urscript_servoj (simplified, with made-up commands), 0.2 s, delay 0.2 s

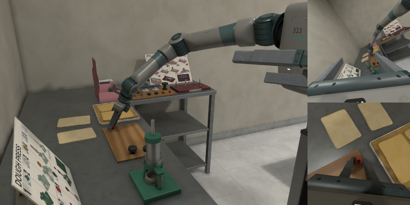R joints 72 63 -108 70 63 -39 -115, 655 -675 29, 37 -27 -89, -60 -80 0, 39. L joints 24 28 11 132 -79 77 -45, 489 150 477, 28 -96 -7, -87 -22 -44, 128. Torso joints 836. Base. Camera 885 560 583, -34 -88 -33, -93 36 -1
right: servoj([1.2509, 1.0994, -1.8794, 1.2244, 1.1046, -0.6789, -2.0000])
right: rq_move(176)
left: servoj([0.4264, 0.4864, 0.1999, 2.3071, -1.3759, 1.3475, -0.7901])
left: rq_move(0)
set_torso([0.836])
set_base([0.000, 0.000, 0.0000])

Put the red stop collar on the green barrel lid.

right: servoj([1.2518, 1.1010, -1.8793, 1.2282, 1.1044, -0.6810, -1.9991])
right: rq_move(254)
set_base([0.000, 0.000, 0.0003])
